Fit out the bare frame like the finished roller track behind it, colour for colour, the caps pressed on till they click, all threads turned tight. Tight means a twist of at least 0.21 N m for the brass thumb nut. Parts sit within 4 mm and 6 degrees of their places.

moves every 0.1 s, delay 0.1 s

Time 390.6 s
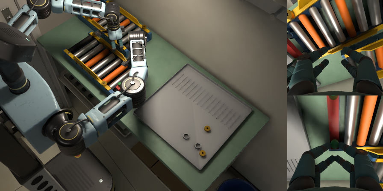C558 R494791473500600502429499570014t519484630i519515631m481506628r481493628e492725396 L467781501500600500470500595034t519525631i519475631m481476631r481525631e392709493

R500498498t500501500i500499500m500499500r500501500
R500495498t500498500i500502500m500502500r500498500
R500491498499500500500t500496500i500504500m500504500r500496500
R500488497t500491500i500510499m500513501r500488501
R501486496t500490500i500510499m500515502r500486502
R504488492499500500500t500495500m500514502r500487502
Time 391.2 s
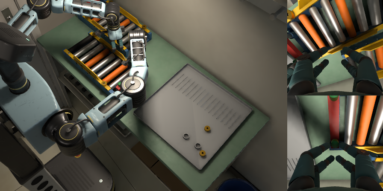C558 R494789473500600501429500570024t519479631i519519631m481511628r481489628e492724396 L467781501500600500470500595034t519525631i519475631m481476631r481525631e392709493

R509491488i500503500m500509502r500491502
R512496486
R512498486m500503501r500497501
R508501490
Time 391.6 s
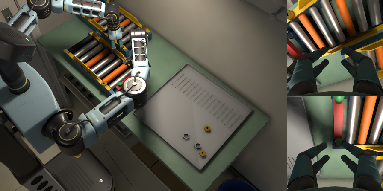C558 R496786471500600500429500570036t519474631i519526631m481524631r481476630e494723394 L467781501500600500470500595034t519525631i519475631m481476631r481525631e392709493

R504503494
R501506497m500501500r500499500
R500509498
R500511498
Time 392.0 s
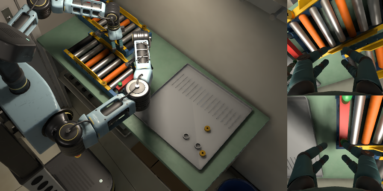C558 R499787468500600500429500570036t519474631i519526631m481525631r481475631e496723392 L467781501500600500470500595034t519525631i519475631m481476631r481525631e392709493

R500512498
R500513498i500501501
R501513499
Ri500503503
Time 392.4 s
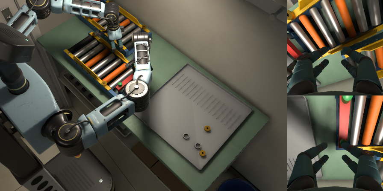C558 R498788468499600501429499570033t519474631i519524629m481526631r481474631e496725392 L466780501500600500470500595034t519525631i519475631m481476631r481525631e392709493

Ri500505504
hold
Ri500507505
hold
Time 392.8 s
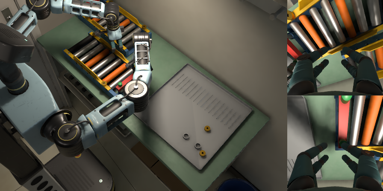C558 R498789469498600501429498570032t519474631i519522628m481526631r481474631e496725392 L466780501500600500470500595034t519525631i519475631m481476631r481525631e392709493

Ri500508505
R501510498i500509505
R501506498i500509505
R501502498i500509505
R501497498i500508505
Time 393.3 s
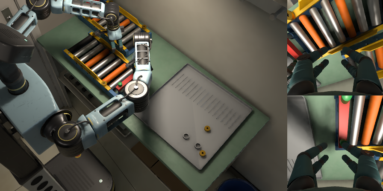C558 R498788468498600501429498570034t519474631i519525630m481526631r481474631e496725392 L466780501500600500470500595034t519525631i519475631m481476631r481525631e392709493

R499494500
R495494503
R491495507t500501500i500493498m500497500r500503500
R487496510t500505499i500483494m500491498r500509498
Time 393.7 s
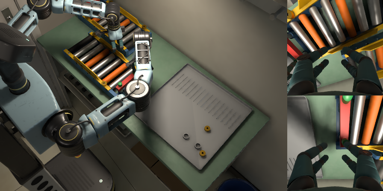C558 R499787469499600500429499570040t519474631i519531635m481526631r481474631e496724392 L467781501500600500470500595034t519525631i519475631m481476631r481525631e392709493

R487499510t500509498i500477492m500485496r500514496
R489504508t500502500i500498498m500499500r500501500
R493509505t500499501i500505501e491503511
R496513502e494504506
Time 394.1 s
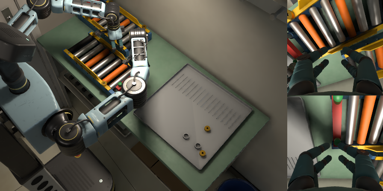C558 R495787472500600500429500570017t519480630i519514629m481516629r481484629e493724395 L467780501500600500470500595034t519525631i519475631m481476631r481525631e392709493

R498513500t500503501i500498501m500498501r500502501
R499511499r500503501
R499507499t500505500r500504500
Rt500505500i500496500m500496500r500504500
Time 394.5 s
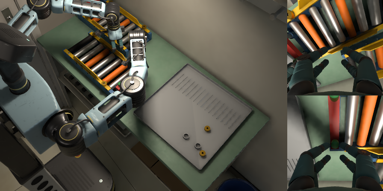C558 R494791473500600500429500570021t519481631i519518631m481519631r481481631e492725397 L467780501500600500470500595034t519525631i519475631m481476631r481525631e392709493

Rt500502499i500497499m500498499r500503499
Rt500505498i500491497m500492497r500508497
Rt500508496i500485494m500487495r500513495
R500499498t500510497i500484494m500487495r500513495
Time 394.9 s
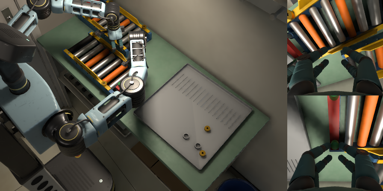C558 R494792473500600500429500570016t519483631i519516631m481515630r481485630e492726397 L467780501500600500470500595034t519525631i519475631m481476631r481525631e392709493

R500497498t500510496m500490496r500510496
R500495498t500510497i500484494
R499495498m500495498r500505498
R499496498
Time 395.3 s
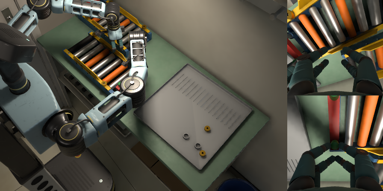C558 R494791473500600500429500570014t519484630i519515631m481506627r481494627e492726397 L467781501500600500470500595034t519525631i519475631m481476631r481525631e392709493

hold
hold
hold
R499501499
R499504499t500508497i500488495m500496498r500504498
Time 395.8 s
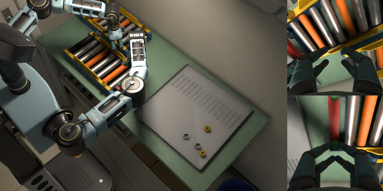C558 R494790473500600500429500570014t519484631i519515631m481506627r481494627e492725396 L467780501500600500470500595034t519525631i519475631m481476631r481525631e392709493

R499505499t500503499i500496498m500499499r500501499
Rt500499500i500501500m500501500r500499500
R500502498t500497500i500503500m500503500r500497500
R500500498t500495500i500504500m500504500r500496500
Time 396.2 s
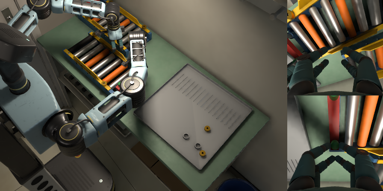C558 R494792473500600500429500570016t519483631i519516631m481507627r481493627e492726397 L467780501500600500470500595034t519525631i519475631m481476631r481525631e392709493

R500493498
R499484498500499500500t500495500i500506500m500509502r500491502
R496473497500493500500t500496500i500506500m500512503r500488503
R493468495500484500500m500512503r500488503
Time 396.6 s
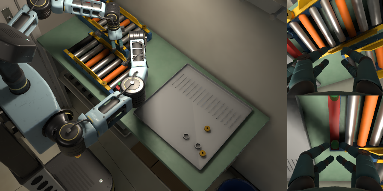C558 R494790473500600500429500570026t519478631i519520631m481512628r481488628e492725396 L467781502500600500470500595034t519525631i519475631m481476631r481525631e392709493

R486472491500468500500
R480481486500452500500m500505501r500495501e509489491 Le502501499
R474490483500437500500m500503501e510493489
R471496480499429500500e509495490
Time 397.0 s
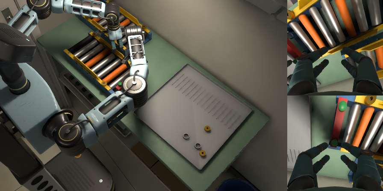C558 R491782471501600500412500547033t519475631i519525631m481523630r481477630e494721394 L467781501500600500470500595034t519525631i519475631m481476631r481525631e392709493

R469498479499424500500e508498491
R469499479499422501500e508500489 L500500497
R468500479499422501500r500499500e507502490 L505500491
R468500479499422501500e505501493 L512500483501500500500
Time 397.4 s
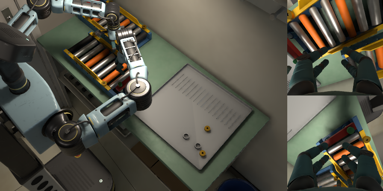C558 R481781465501600500405501469033t519475631i519525631m481525631r481476631e498720390 L467781501500600500470500595034t519525631i519475631m481476631r481525631e392709493

R468500479500422500500e504500495 L522499473
R470499480500424500500e503499496 L528499466
R473499482500433500500 L525499468
R478499485499445501500 L518500476
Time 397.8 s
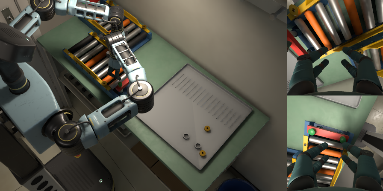C558 R471781459501600500461500408033t519475631i519525631m481525631r481475631e500720387 L472781495500600500470500595034t519525631i519475631m481476631r481525631e397709490

R485500490499463501500
R491500494499479500500 L503500494
R495500497500491500500
hold
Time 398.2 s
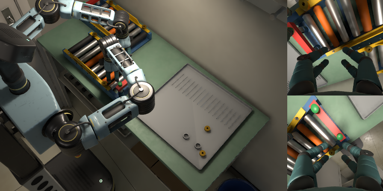C558 R466781455500600500510500400033t519475631i519525631m481525631r481475631e500720387 L477781489500600501470499595034t519525631i519475631m481476631r481525631e402710487

hold
hold
B500499500
B501495499
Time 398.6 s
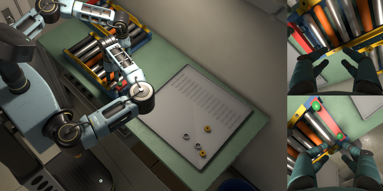C558 R465781455500600500513500401033t519475631i519525631m481525631r481475631e500720387 L477781489500600500470500595034t519525631i519475631m481476631r481525631e402710487

B503487496
B506478494
B508469491
B510460489
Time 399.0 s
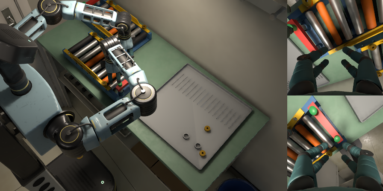C558 R470781452501600500512499401033t519475631i519525631m481525631r481475631e504720383 L482781486501600500471500596034t519525631i519475631m481476631r481525631e407710484

B511452487
B513446485
B514441483
B515437482
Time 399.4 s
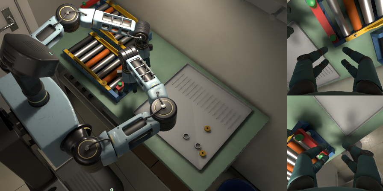C558 R490781438500600500508500400033t519475631i519525631m481525631r481475631e521720368 L503781471500600500475500597034t519525631i519475631m481476631r481525631e428710473

B516433482
L500499498 B517431481
B517431481
B516432481
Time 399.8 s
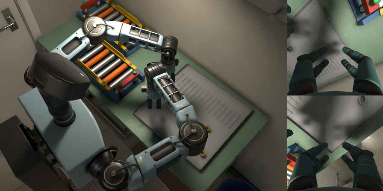C558 R517781417500600500503500400033t519475631i519525631m481525631r481475631e544720345 L532781450500600500480500598034t519525631i519475631m481476631r481525631e457710455

B515434481
B514438482
B514443484
B513449486
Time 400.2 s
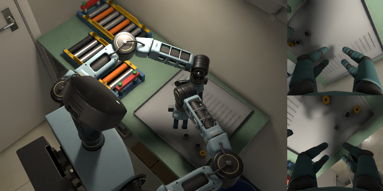C558 R543781393500600500497500400033t519475631i519525631m481525631r481475631e566720321 L560781425500600501485499599034t519525631i519475631m481476631r481525631e485710435

B511455488
B509463490
B507471492
B505481494
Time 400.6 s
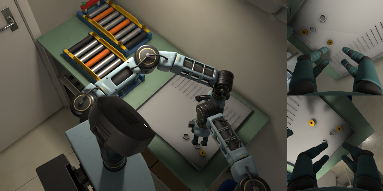C558 R561781377500600500493500400033t519475631i519525631m481525631r481475631e581720304 L579781408500600501489499599034t519525631i519475631m481476631r481525631e504710421

B502490497
hold
hold
hold
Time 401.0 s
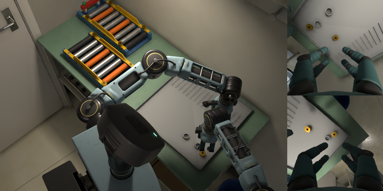C558 R565781372500600500492500400033t519475631i519525631m481525631r481475631e585720299 L584781403500600501490499600034t519525631i519475631m481476631r481525631e509710417

hold
hold
R500507498 L500506498
R499515499 L499515499
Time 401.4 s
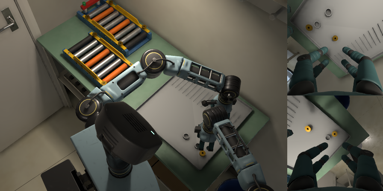C558 R565781372500600500492500400033t519475631i519525631m481525631r481475631e585720299 L583781404500600500490500600034t519525631i519475631m481476631r481525631e509710417

R499529500 L498529500
R499541500 L498541501
R500550500 L499549501
R500554500 L499553500500500500500
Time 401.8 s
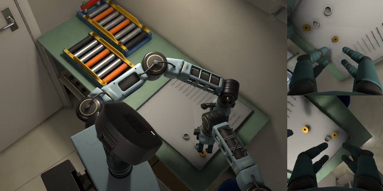C558 R565788373500600500492500400033t519475631i519525631m481525631r481475631e585724299 L583788404500600500490500600034t519525631i519475631m481476631r481525631e510714416

R500554499 L499553499
R499551499e494523505 L498551499
R499542499e494518506 L498542500
R500531499t500504500i500495500m500495500r500504500 L498532499t500495500i500505500m500504500r500496500
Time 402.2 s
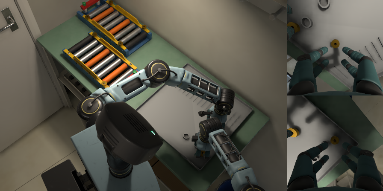C558 R565806373500600499492499400033t519475631i519525631m481525631r481475631e583732301 L583805404499600500490500600034t519525631i519475631m481476631r481525631e512723414

R499519500 L499519499
R499510499t500504500m500495500r500504500 L499510499t500495500i500505500m500504500r500496500
Rt500504500i500495500m500495500r500504500 L499504499t500495500i500505500m500504500r500496500
Rt500504500i500496500 Lm500504500r500496500
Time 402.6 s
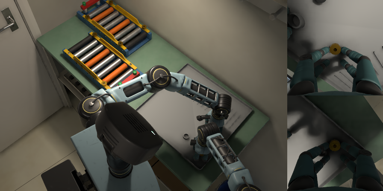C558 R565814373500600500492500400025t519479631i519521631m481520631r481479631e582735302 L583814404500600500490500600025t519521631i519479631m481479631r481521631e513728412

Rt500499500i500499500m500499500r500501500 Lt500498500i500504499m500502500r500498500
Rt500503499i500494498m500494498r500504499 Lt500495498i500510497m500507498r500493498
Rt500508497i500488495m500489495r500510496 Lt500491496i500516494m500512495r500488495
Rt500511496i500484494m500485494r500514495 Lt500490496i500517493m500513495r500487495
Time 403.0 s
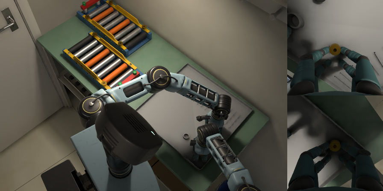C558 R565814373500600500492500400022t519480631i519519631m481515630r481483630e582736302 L583814404500600500490500600022t519519631i519481631m481484630r481516630e513728412

Lt500489496i500518493m500510496r500489496
Rt500511497i500484495 Lr500494498
Ri500484494 Lm500503499
Rt500510497
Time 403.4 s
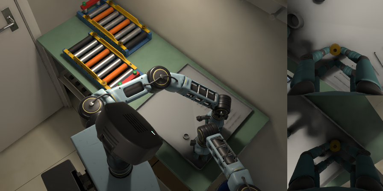C558 R565814373500600500492500400020t519482630i519519631m481505626r481492627e582736302 L583814404500600500490500600020t519518630i519481631m481493627r481506627e513728412

R499500500 L498499500
R499500501
hold
hold
hold
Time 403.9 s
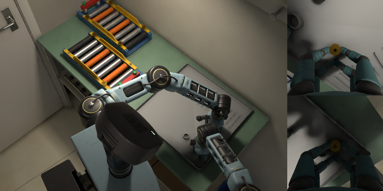C558 R565814373500600500492500400020t519482630i519518631m481505626r481492627e582736302 L583814404500600500490500600020t519518630i519481631m481493627r481506627e513728413

hold
R499486499 L499486499
R500470499500501500500 L499470500500501500500
R505452498500506500500 L497451501500507500500
R512442497500515500500 L494441503500515500500
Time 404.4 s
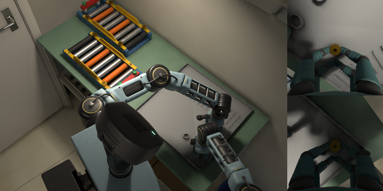C558 R565811373500600500492500400020t519482630i519518631m481505626r481492627e582734302 L583811404500600500490500600020t519518630i519481631m481493627r481506627e513726414

R527449495500532500500e509476486 L488446506500532500500
R542463493500548500500e508484484 L483458510500549501500
R555478491500563500500e507489484 L478471514500563501500
R563486490500571500500e505496488 L476479516500572501500
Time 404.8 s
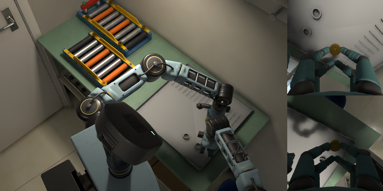C558 R572795372500600500465500406020t519482630i519518631m481505626r481492627e585727297 L580795406500600500518499598020t519518630i519481631m481493627r481506627e508717419

R566490490500576500500e503498490 L474482517500576501500
R567491489500578500500e502499494 L474483517500578500500
R567492488500579500500e501498500 L473484517500579500500
R568492488500578499500e499499504 L473485517500579501500
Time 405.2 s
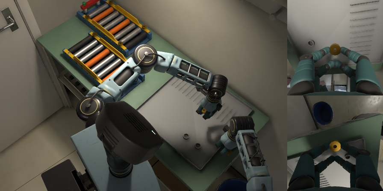C558 R593791369499600500408499461020t519482630i519518631m481505626r481492627e587726293 L573788411500600500584500555020t519518630i519481631m481493627r481506627e500713426

R566492489500576499500e497499510 L473485518500579501500
R561493490500571499500e495499517 L474485517500577501500
R549494492500558499500 L477486515500569501500
R535495494500542499500 L480488512500558500500
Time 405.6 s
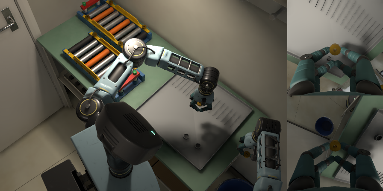C558 R614789366499600500410499543020t519482630i519518631m481505626r481492627e586725295 L564784417500600500596500472020t519518630i519481631m481493627r481506627e491712432

R520497496500525499500 L486492508500540500500
R509499497 L491495505500524500500
hold
hold
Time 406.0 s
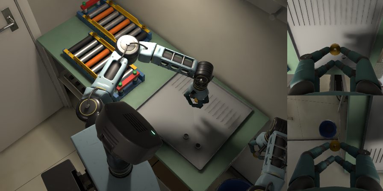C558 R624788365499600500432499573020t519482630i519518631m481505626r481492627e585725299 L559781420500600500569500428020t519518630i519481631m481493627r481506627e485712435

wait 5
R499499498
hold
hold
B500502503
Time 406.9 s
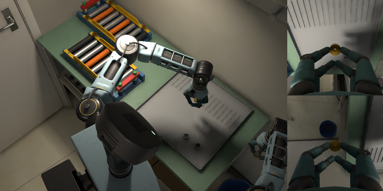C558 R624788365500600500432500573020t519482630i519518631m481505626r481492627e585725299 L559781421500600500566500425020t519518630i519481631m481493627r481506627e485712435

B500509511
B499519523
R496499502 B499530535
B498539546
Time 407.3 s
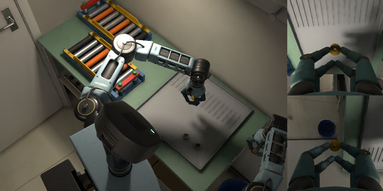C558 R621788371499600501430499571020t519482630i519518631m481505626r481492627e583725305 L555780425499600501569501427020t519518630i519481631m481493627r481506627e479712438

B498547556
B497553565
B496558571
B495562576
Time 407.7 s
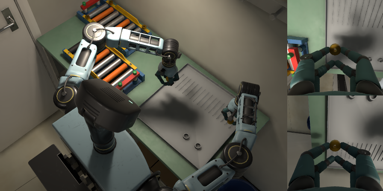C558 R598788410500600500419500559020t519482630i519518631m481505626r481492627e572725337 L524781452500600500579500439020t519518630i519481631m481493627r481506627e447712452

B495564578
B495564579
B495563577
B496561574
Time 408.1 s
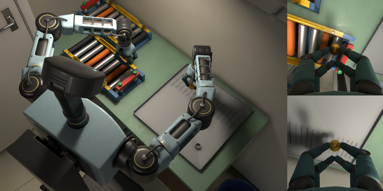C558 R555788456500600500408500540020t519482630i519518631m481505626r481492627e547725379 L474781481500600500591500458020t519518630i519481631m481493627r481506627e400712463

B497556569
B497550561
B497543552
B498535542
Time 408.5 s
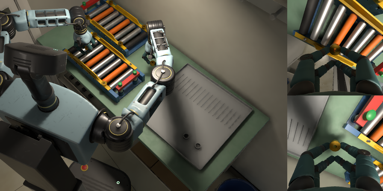C558 R509788488500600500402500520020t519482630i519518631m481505626r481492627e517725411 L424781496500600500598500478020t519518630i519481631m481493627r481506627e356712464

B499525531
B500514518
hold
hold
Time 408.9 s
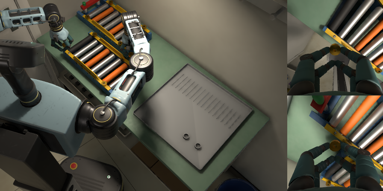C558 R485788500500600500401500510020t519482630i519518631m481505626r481492627e501725424 L400781499500600500599500487020t519518630i519481631m481493627r481506627e336712461

hold
hold
hold
hold
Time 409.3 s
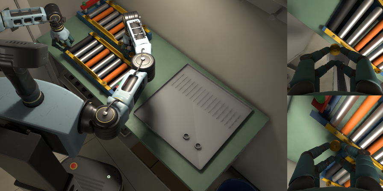C558 R487788500500600500401500511020t519482630i519518631m481505626r481492627e501725424 L401780499500600500599500487020t519518630i519481631m481493627r481506627e336712461

hold
hold
R501503495 L501506500
R499506492501500500500 L501515503
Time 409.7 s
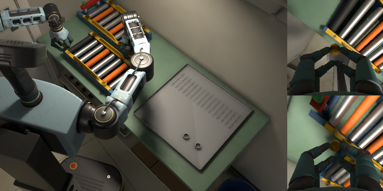C558 R486788500500600500401500510020t519482630i519518631m481505626r481492627e500725424 L401781499500600500599500487020t519518630i519481631m481493627r481506627e335712461

R498511489501500501500 L500527506501499500500
R499515486502500501500 L501534508
R499518486 L501536508501498501500
R500518487502500501500 L501532507
